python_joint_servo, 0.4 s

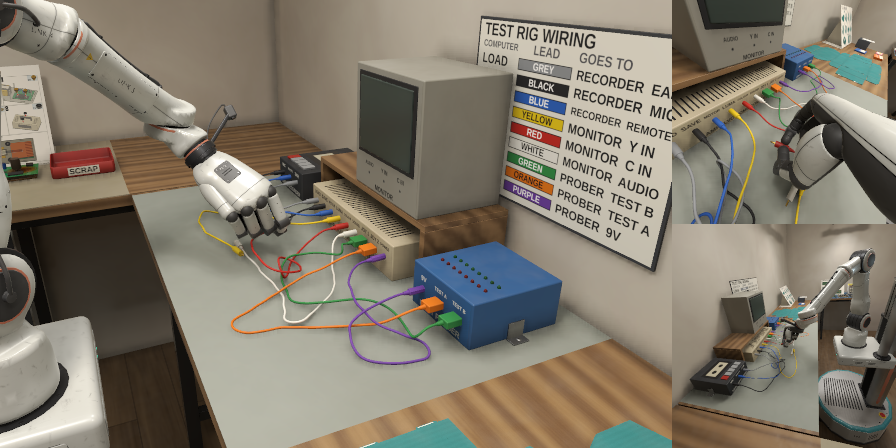R joints -42 7 120 -71 71 132, 542 207 40, 38 14 -91, 32 -95 -1, 0, tips 25 53 154, 26 78 156, 9 64 89, -14 60 80, -31 59 72. Torso joints 404. Base. Camera 213 -801 519, 39 83 -40, 91 -42 0
arm.servo_j([-0.734, 0.128, 2.096, -1.231, 1.235, 2.296])
arm.gripper.move(0.000)
arm.move_thumb(0.025, 0.053, 0.154)
arm.move_index(0.026, 0.078, 0.156)
arm.move_middle(0.009, 0.064, 0.089)
arm.move_ring(-0.014, 0.060, 0.080)
arm.move_little(-0.031, 0.059, 0.072)
torso.move(0.404)
base.move(0.000, 0.000, 0.000)

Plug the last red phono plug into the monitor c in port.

arm.servo_j([-0.636, 0.097, 2.047, -1.226, 1.268, 2.206])
arm.move_thumb(0.026, 0.065, 0.149)
arm.move_index(0.028, 0.067, 0.150)
arm.move_ring(-0.014, 0.061, 0.079)
arm.move_little(-0.030, 0.059, 0.072)
